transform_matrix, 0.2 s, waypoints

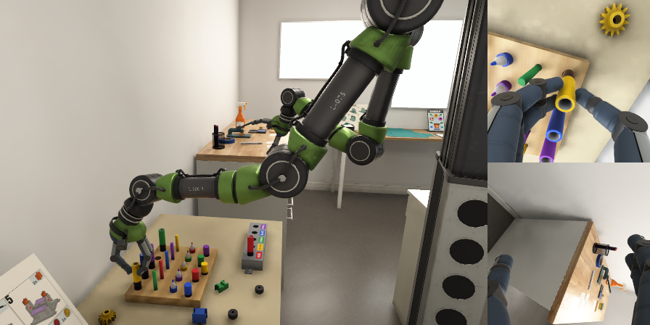R 569 -374 320, 80 -25 -54, 52 -16 84, 126, tips 0 -75 146, 12 74 147, -12 74 147. L 645 349 86, -5 -3 -100, 88 48 -6, 12, tips 0 15 145, 12 -15 147, -12 -15 147. Base. Camera 73 889 594, 40 -87 -28, -91 -42 0
right matrix: 0.297 0.520 0.801 0.569 0.955 -0.163 -0.248 -0.374 0.002 0.839 -0.545 0.320; gripper: 0.126; thumb: 0.000 -0.075 0.146; index: 0.012 0.074 0.147; middle: -0.012 0.074 0.147
left matrix: -0.480 0.876 -0.052 0.645 0.877 0.479 -0.032 0.349 -0.003 -0.061 -0.998 0.086; gripper: 0.012; thumb: 0.000 0.015 0.145; index: 0.012 -0.015 0.147; middle: -0.012 -0.015 0.147
base: 0.000 0.000 0.000

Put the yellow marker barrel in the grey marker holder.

right matrix: 0.290 0.521 0.803 0.569 0.957 -0.155 -0.245 -0.373 -0.003 0.839 -0.544 0.321
left matrix: -0.473 0.879 -0.052 0.644 0.881 0.472 -0.030 0.347 -0.002 -0.060 -0.998 0.147; gripper: 0.009; thumb: 0.000 0.014 0.145; index: 0.012 -0.013 0.146; middle: -0.012 -0.013 0.146
